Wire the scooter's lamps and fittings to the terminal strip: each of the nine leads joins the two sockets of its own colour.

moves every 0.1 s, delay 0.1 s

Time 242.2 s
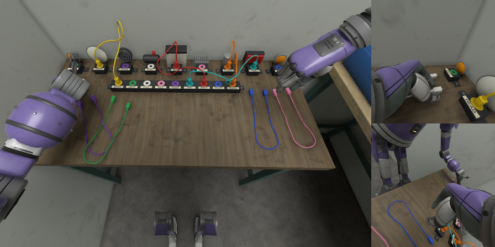C563 R569582319498600509404501473014t515526624i515568625m507543574r490540566e621530258 L395619357500575567600499501012t515472624i515434625m507457574r490460566e405584252 E500562

L500502500t500493499i501507499m500500499r500500499
Lt500490497i501510497m500500497r500500497
Lt501487496i502513496
Lt500487496i502513496m500500497r500500497
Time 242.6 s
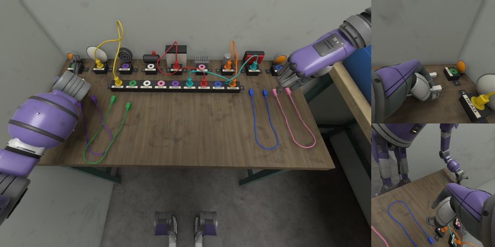C563 R569582319498600509404501473014t515526624i515568625m507543574r490540566e621530258 L395620358500574567600499501002t516466623i516440624m507457572r490460564e406585252 E500562

Lt500490497i502510497m500500497r500500497
Lt500488496i502512496m500500497
Lt500486495i502514495m500500497r500499497
Lm500500497r500499497
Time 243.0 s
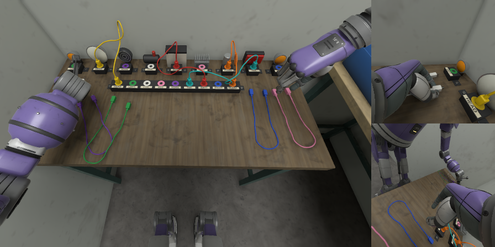C563 R569582319498600509404501473014t515526624i515568625m507543574r490540566e621530258 L395620358500574567600499501001t517465623i517441624m507457568r490459560e406585252 E500562

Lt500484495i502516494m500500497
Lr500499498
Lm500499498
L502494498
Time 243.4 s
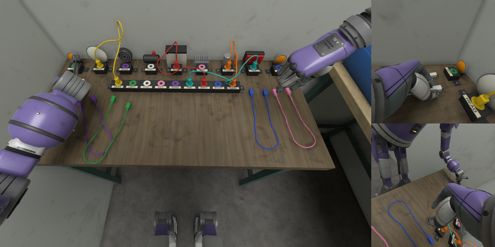C563 R569582319498600509404501473014t515526624i515568625m507543574r490540566e621530258 L395620358500574567600499501001t517464623i517441624m507457564r490458557e406585252 E500562

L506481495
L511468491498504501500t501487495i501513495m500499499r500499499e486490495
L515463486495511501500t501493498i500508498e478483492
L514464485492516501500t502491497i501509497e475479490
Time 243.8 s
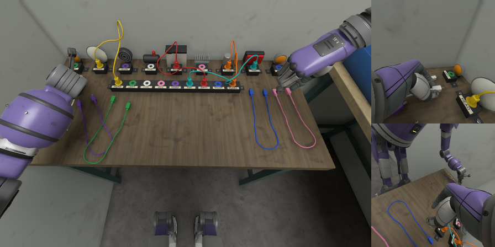C563 R569582318498600509404501473014t515526624i515568625m507543574r490540566e621530258 L398611355502576565600500497002t515465623i516441624m507455563r490457556e403583251 E500562

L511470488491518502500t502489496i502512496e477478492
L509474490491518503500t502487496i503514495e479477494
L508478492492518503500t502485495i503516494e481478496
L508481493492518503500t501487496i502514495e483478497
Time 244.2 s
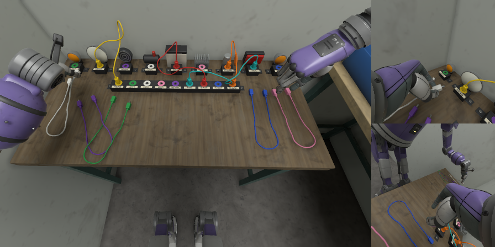C563 R569582319498600509404501473014t515526624i515568625m507543574r490540566e621530258 L404599349514584553596502472002t516465623i517441625m507455562r490457556e394574248 E500562

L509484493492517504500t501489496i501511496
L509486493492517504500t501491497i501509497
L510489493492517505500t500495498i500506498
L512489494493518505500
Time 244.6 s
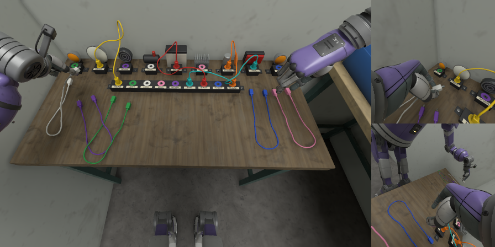C563 R569582319498600509404501473014t515526624i515568625m507543574r490540566e621530258 L408593345521590538585502448002t516465624i516441625m507455562r490457556e387566247 E500562

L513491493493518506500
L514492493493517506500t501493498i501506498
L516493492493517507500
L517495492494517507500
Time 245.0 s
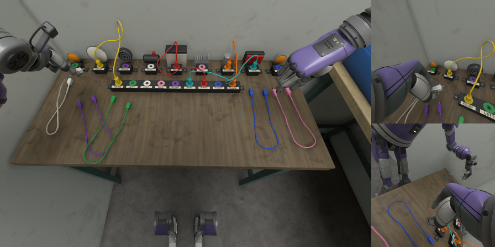C563 R569582319498600509404501473014t515526624i515568625m507543574r490540566e621530258 L414589342520595523569503427003t516466623i516441625m507455562r490457556e385560247 E500562

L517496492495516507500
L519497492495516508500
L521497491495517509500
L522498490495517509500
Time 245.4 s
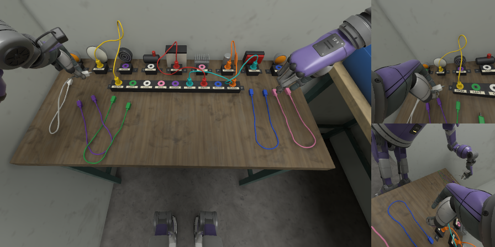C563 R569582319498600509404501473014t515526624i515568625m507543574r490540566e622530258 L421588338512599511549504413003t516465623i516441625m507455562r490457556e385558250 E500562

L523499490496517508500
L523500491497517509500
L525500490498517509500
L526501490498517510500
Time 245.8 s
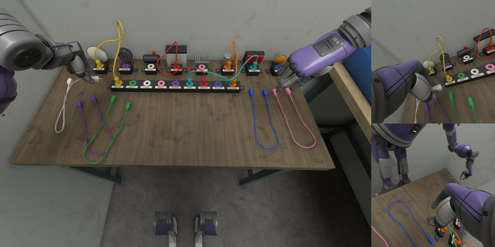C563 R569582319498600509404501473014t515526624i515568625m507543574r490540566e621530258 L430587333501600504525504403003t516465623i516441625m507455562r490457556e386559253 E500562

L527502490498517510500
L527502490499516510500
L529503490500516510500
L530504491500516510500
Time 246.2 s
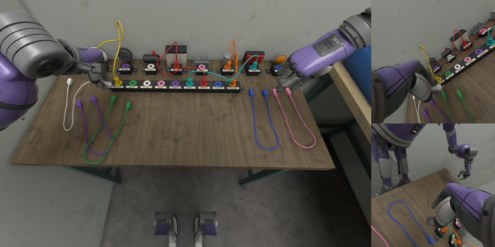C563 R569582319498600509404501473014t515526624i515568625m507543574r490540566e621530258 L442588329486599504499504400003t516465623i516441625m507455562r490457556e389561258 E500562

L530505493500516510500
L531506495501517510500e515507517
L531507499502517510500e516507517
L527509504503516510500e516507515
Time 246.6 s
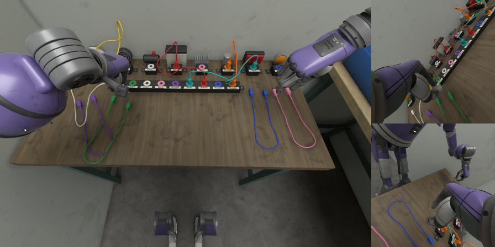C563 R569582319498600509404501473014t515526624i515568625m507543574r490540566e621530258 L454590327473596510475503403003t516465623i516441625m507455562r490457556e395565265 E500562

L523510509504516510500
L518510512504516509500
L513510512504516509500
L510510512506516509500
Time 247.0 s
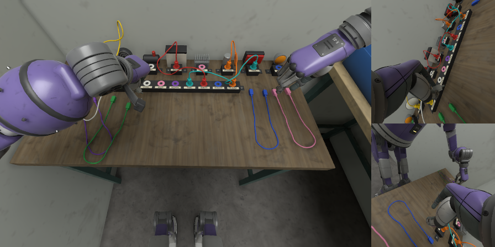C563 R569582319498600509404501473014t515526624i515568625m507543574r490540566e621530258 L463594331463590522452502412003t516465623i516441625m507455562r490457556e401568270 E500562

L509511513506516509500
L507512513506516509500
L505511513507516508500
L504512514508516508500t500491498i501509498
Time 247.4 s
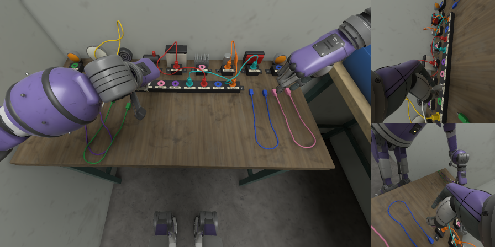C563 R569582319498600509404501473014t515526624i515568625m507543574r490540566e621530258 L466599337458582540432501426003t516465623i516441625m507455562r490457556e402568271 E500562

L503512514508516508500t500489497i502511497
L500512517509516508500t500492498i502509497
L497512522509515507500i501508497
L494512525507512505500t500493498e496494500
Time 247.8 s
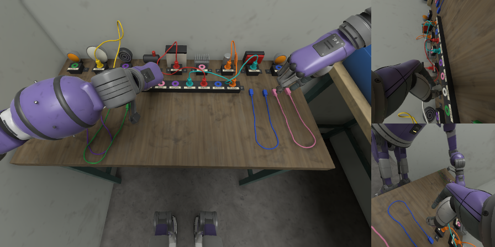C563 R569582319498600509404501473014t515526624i515568625m507543574r490540566e621530258 L467603345461571559417500444002t516465624i516441625m507455562r490457556e400568269 E500562

L490509526e498493504
L491505520t500490497i502510497
L496502509t499492498i501508498
L499500502t500494498i501507498
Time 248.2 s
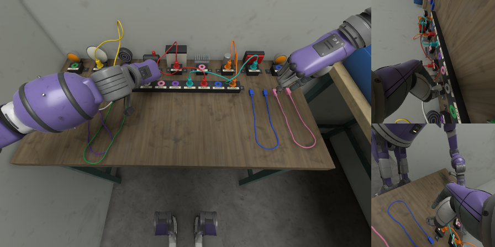C563 R569582318498600509404501473014t515526624i515568625m507543574r490540566e621530258 L464606354463567565413500451002t516465624i516441625m507455562r490457556e399565270 E500562

hold
hold
L500500500
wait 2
L498504502503500504500
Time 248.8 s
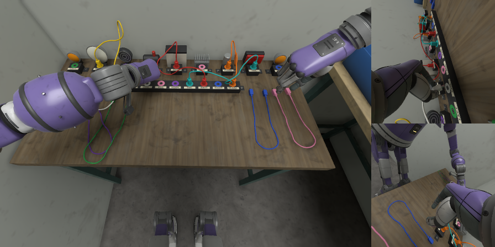C563 R569582319498600509404501473014t515526624i515568625m507543574r490540566e621530258 L464606355463567565413500451003t516465624i516441625m507455562r490457556e399565270 E500562

L497507504505500508500
L498506503504500506500
L499503501
L499503500
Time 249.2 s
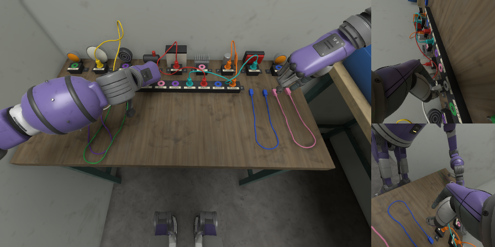C563 R569582319498600509404501473014t515526624i515568625m507543574r490540566e621530258 L463608356459561568413496451003t516465624i516441625m507455562r490457556e401567270 E500562

L500504500
L501503498500500499500
L501503496500500497500
L501503495499500497500
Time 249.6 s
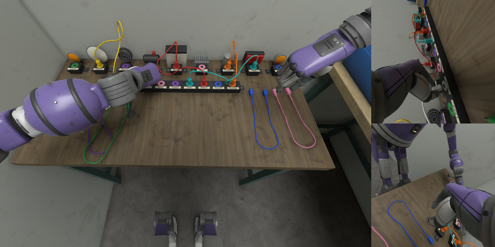C563 R569582319498600509404501473014t515526624i515568625m507543574r490540566e621530258 L463609356459561568413497450003t516465624i516441625m507455562r490457556e401568270 E500562

L501504496499500497500t501491498i502509497
L501503497t501489497i502511496
L500502499t502487496i502512495
Lt502485495i502514495
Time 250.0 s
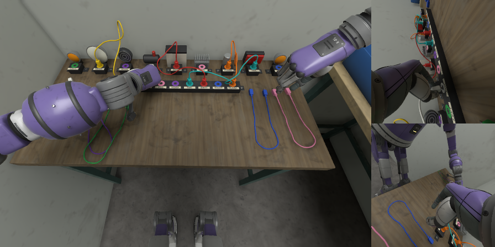C563 R569582319498600509404501473014t515526624i515568625m507543574r490540566e621530258 L463610354461563568413500450002t515465624i516441625m507455562r490457556e400568268 E500562

Lt503483494i503516494
Lt503482494
Lt503483494i503517493
hold
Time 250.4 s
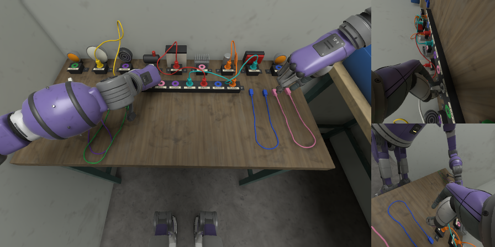C563 R569582319498600509404501473014t515526624i515568625m507543574r490540566e621530258 L463610354461563568413500450002t515464624i517441625m507455562r490457556e400569268 E500562

hold
hold
hold
hold
L499503499500500498500t505474489i504525488m500500501
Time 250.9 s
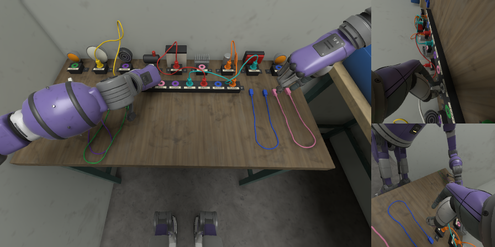C563 R569582319498600509404501473014t515526624i515568625m507543574r490540566e621530258 L463610354461563568413500450001t515464624i517441625m507455562r490457556e400569268 E500562

L498505498500500496500t506468484i505531483
L497506499499500495500t506467483i506532483
L497506500499500495500
L497506500499500496500t506468484
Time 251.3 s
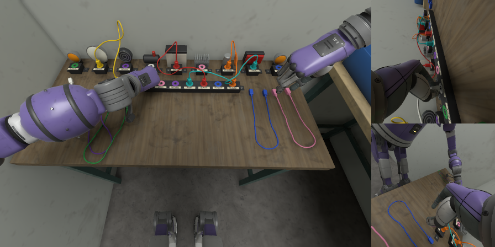C563 R569582319498600509404501473014t515526624i515568625m507543574r490540566e621530258 L463612354465565567413505451000t515463623i516441625m507455563r490457556e399569267 E500562

L497507499499500496500
L496507499499500496500
L495508499499500496500
L494510499499500496500
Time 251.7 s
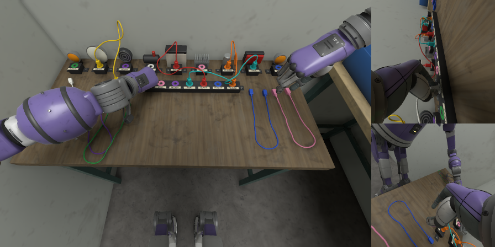C562 R569582319498600509404501473014t515526624i515568625m507543574r490540566e621530258 L462613353470567567413510451000t514462623i516440625m507455563r490457556e398569265 E500562

L493511499498500496500
L493511499
L494511499498499499500t506470485i507535482m500500499
hold
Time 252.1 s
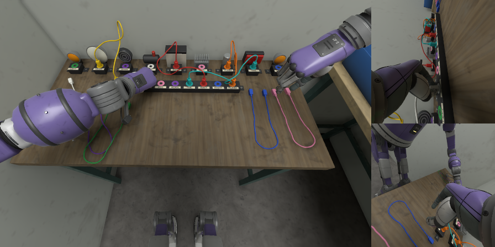C562 R569582319498600509404501473014t515526624i515568625m507543574r490540566e621530258 L462613353474569568414515452000t513460622i515438625m507455563r490457556e397569263 E500562

hold
hold
R498496504500503500500 L498505501
R497493508500508500500 L500501502t506479490i506529487
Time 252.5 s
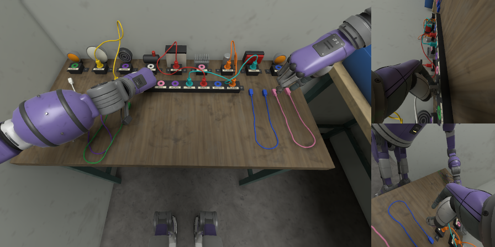C562 R569582319498600509404501473014t515526624i515568625m507543574r490540566e621530258 L462613353474569568414515451000t512459622i515437626m507455562r490457556e397569263 E500562

R497493509501513501500 L500501501t502492497i502510497
R498495507502517501500 L499499501t499500500i500499500
R498496505502519501500 L500489499t499500500i500498500
R498496505501519501500 L501475496t500501500i500498500
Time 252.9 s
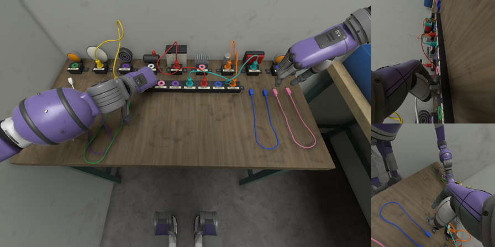C563 R568579322499599511400500494014t515526624i515568625m507543574r490540566e622529256 L462613353473570566414514451001t512461622i515435626m507455562r490457556e397569263 E500562

R498497505501519501500 L502460493t500501500i500499500
R498497505501519501500 L502452490498502501500t501508500i500496499m500500502r500501502e488473507
R498498505501519501500 L502448488495504501500t502510501m500501507r500502506e486465509
R498498505501519501500 L501449486492506501500t503509502i500499500m500502507r500503507
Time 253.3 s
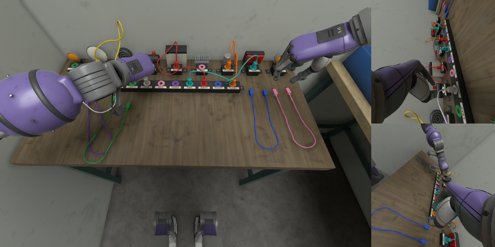C563 R567578324501599512402499522014t515526624i515568625m507543574r490540566e624529251 L463595350474571566413513452007t512465623i515433625m507455564r490457557e393562265 E500562

R498498505501520501500 L500450483489507501500t502506501m499501507r500502506
R498499505500519500500 L500454482486508500500t501503501m500500502r500501504
R498499505500519500500 L499461483483507499500m500500502r500500503
R498499505500519501500 L498470484482506498500m500500502
